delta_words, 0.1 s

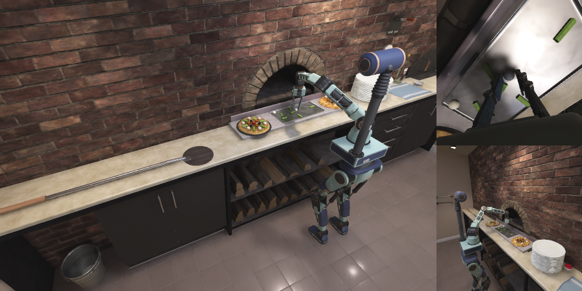R 611 994 1820, 1 100 0, 99 -1 -12, 35. Base. Camera 1030, -3 60 80, 100 5 0

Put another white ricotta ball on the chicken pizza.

R right 1 down 6 tipaway 0 B500500500
